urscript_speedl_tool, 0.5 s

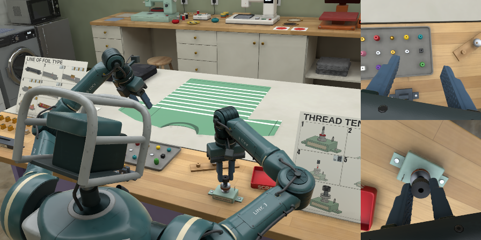R 105 685 997, -2 100 -1, -97 -2 -23, 25. L -165 508 1222, 32 88 35, 74 0 -67, 60. Base. Camera 764, -2 43 90, 100 6 0

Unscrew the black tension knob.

speedl(in_tool([0.000, 0.001, 0.003, 0.00, 0.00, 0.24]), a=5) # right
rq_move(162) # right
speedl(in_tool([0.000, 0.000, 0.000, 0.00, 0.00, 0.00]), a=5) # left
rq_move(116) # left
set_base([0.000, 0.000, 0.000])
